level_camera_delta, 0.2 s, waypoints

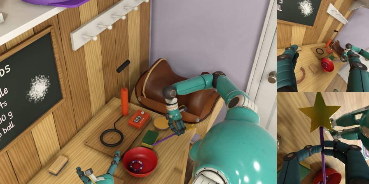R 204 1213 1164, 22 92 -32, 50 -39 -77, 3, tips 0 -11 129, 12 9 130, -12 9 130. L -140 904 723, -16 21 96, 89 -38 24, 126, tips 0 75 145, 12 -74 147, -12 -74 147. Camera 1290, 0 63 78, 100 0 0

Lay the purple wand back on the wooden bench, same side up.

R503508513509487508497t500513492i500488492m500489494 L500499500
